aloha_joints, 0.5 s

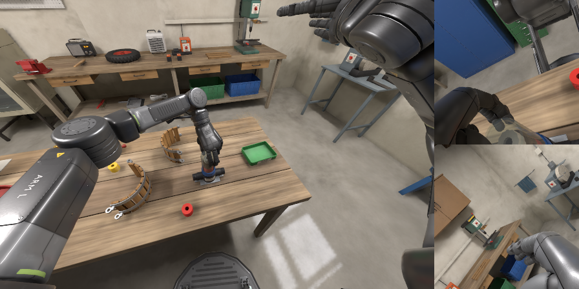R joints 98 52 -52 125 -147 92 -36, 512 -221 566, 87 49 -10, 49 -87 3, 96, tips 15 -12 123, 21 106 124, 4 106 125, -13 107 122, -28 104 102. L joints 91 9 -92 59 125 -94 -101, 465 0 140, 0 1 -100, 88 47 1, 47, tips 15 -15 124, 24 -78 125, 6 -78 125, -10 -40 63, -21 -39 57. Torso joints 273. Base. Head -4 42. Camera 104 -8 585, 70 -6 -72, -8 -100 0
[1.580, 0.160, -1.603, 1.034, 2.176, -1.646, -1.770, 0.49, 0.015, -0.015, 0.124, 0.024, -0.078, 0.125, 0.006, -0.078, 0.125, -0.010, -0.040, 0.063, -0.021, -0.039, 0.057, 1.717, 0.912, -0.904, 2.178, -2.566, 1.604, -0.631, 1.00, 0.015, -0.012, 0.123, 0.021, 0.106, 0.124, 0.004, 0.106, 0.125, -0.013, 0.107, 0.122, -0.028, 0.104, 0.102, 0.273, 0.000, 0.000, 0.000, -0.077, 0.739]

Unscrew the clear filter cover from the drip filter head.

[1.705, 0.502, -1.787, 1.624, 1.971, -0.814, -0.585, 0.34, 0.018, -0.044, 0.117, 0.022, -0.063, 0.122, 0.005, -0.061, 0.120, -0.010, -0.040, 0.058, -0.021, -0.040, 0.053, 1.713, 0.916, -0.904, 2.179, -2.566, 1.601, -0.630, 1.00, 0.015, -0.012, 0.123, 0.021, 0.106, 0.124, 0.004, 0.106, 0.125, -0.013, 0.107, 0.122, -0.028, 0.104, 0.102, 0.274, 0.000, 0.000, 0.000, -0.077, 0.739]
